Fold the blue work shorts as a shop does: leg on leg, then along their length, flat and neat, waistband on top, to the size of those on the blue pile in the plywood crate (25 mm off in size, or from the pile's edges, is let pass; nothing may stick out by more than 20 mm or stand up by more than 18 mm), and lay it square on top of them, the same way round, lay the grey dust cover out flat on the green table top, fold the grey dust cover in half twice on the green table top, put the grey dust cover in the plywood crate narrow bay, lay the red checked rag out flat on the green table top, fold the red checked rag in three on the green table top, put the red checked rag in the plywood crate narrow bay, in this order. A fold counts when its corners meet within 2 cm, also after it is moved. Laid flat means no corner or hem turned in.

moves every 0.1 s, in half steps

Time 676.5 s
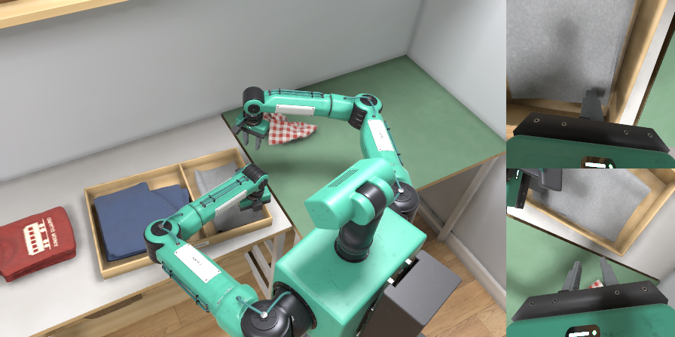C549 R507806539500600500413500548036e600758534 L507841488500600500594500535000e445774420

L506500500
L506500500
L506500500
L506500500
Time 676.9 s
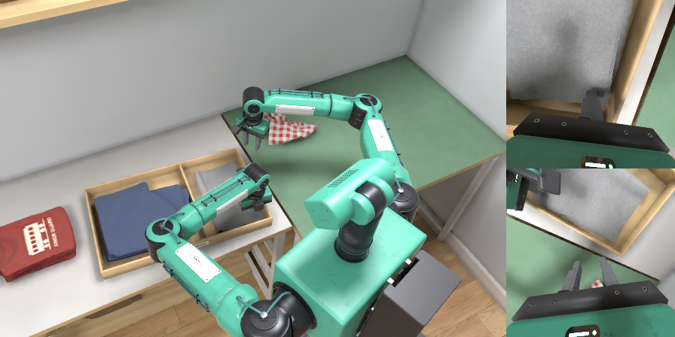C549 R507806539500600500413500548036e600758534 L508841488500600500594500535000e445774421

L507500501
hold
L504500498
hold
hold
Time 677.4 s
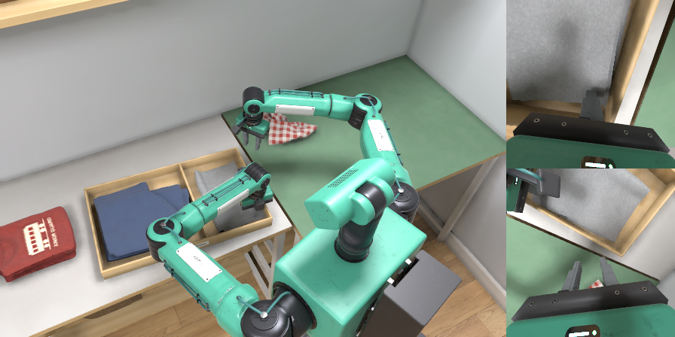C549 R507806539500600500413500548036e600758534 L508841489500600500593500535000e446774422

R505496496500508500500 L503498497
R509492496500516500500 L503492497
R516490496500526500500 L501486497
R518488497500532500500 L499480498
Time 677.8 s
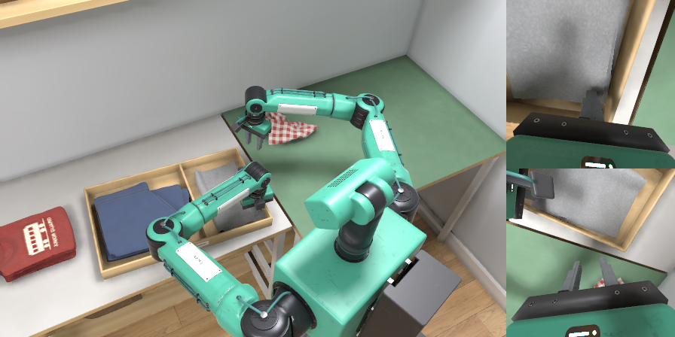C549 R509805539500600500418500558036e601758534 L509840489500600500594500535000e446774422

R520488496500536500500 L499478498
R522490495500538500500 L501476497500500500510
R522492495500538500500 L501476497500500500507
R521492493500538500500 L499476498500500500509
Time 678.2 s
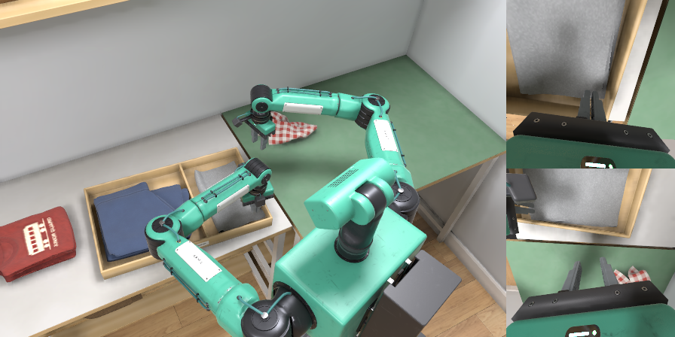C549 R514803539500600500439500579036e606758534 L509835489500600500594500535004e445771422

R521490493500538500500 L497476497
R522490495500538500500e517492499 L497476497500500500504
R520492496500538500500 L497476497
R520492496500538500500 L497474499500500500504
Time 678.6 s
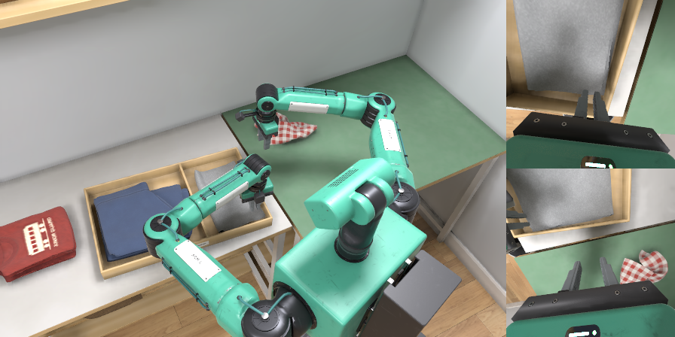C549 R518802538500600500464500593036e610756534 L508830489500600500594500535015e445769422

R522494495500538500500 L497474499
R521494493500538500500 L495474498500500500503
R519496494500534500500 L495476498
R516496496500528500500 L495480498
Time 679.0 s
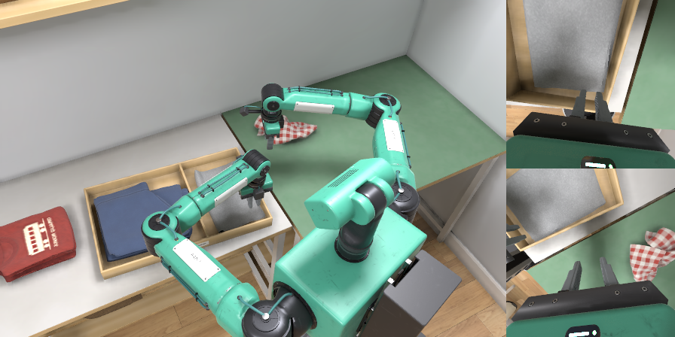C549 R523801538500600500489500599036e614757534 L507825489500600500594500535018e444767422

R512496497500522500500 L496484500
R509496496500516500500 L497488499
hold
L500496496500500500503
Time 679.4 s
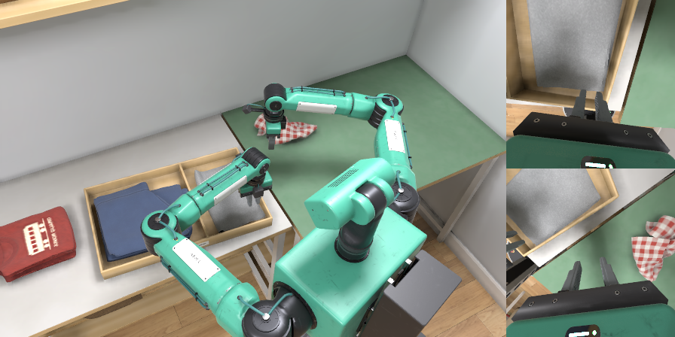C549 R524801538500600500498500600036e616757533 L507823489500600500594500535018e444766422

Le500494500
hold
L499498498
hold
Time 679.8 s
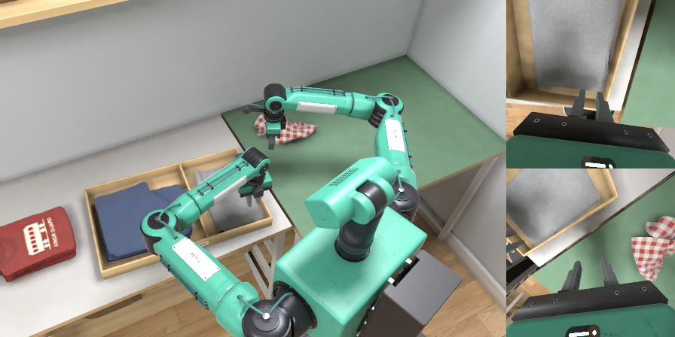C549 R524801538500600500498500600036e616756533 L507823489500600500594500535021e444764421

hold
hold
R500498494500508500500 L495494498
R501498491500514500500 L487488501500500500503
R498498486500522500500 L477480503
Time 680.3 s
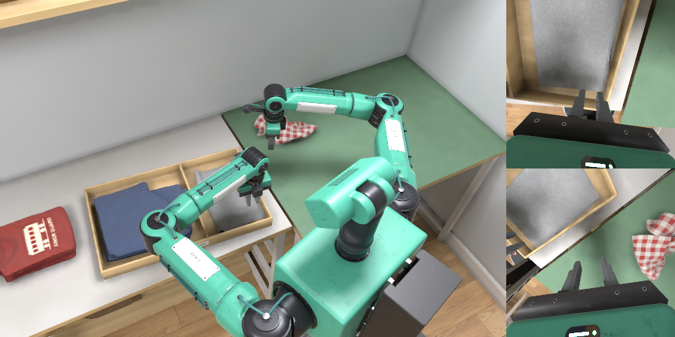C549 R524801537500600500503500600036e616757533 L506822489500600500594500535022e443764421

R498496484500528500500 L471476503502500499504
R499496481500532500500 L469474504
R499498481500534500500 L469472504500500500500
R499498481500534500500 L467472505
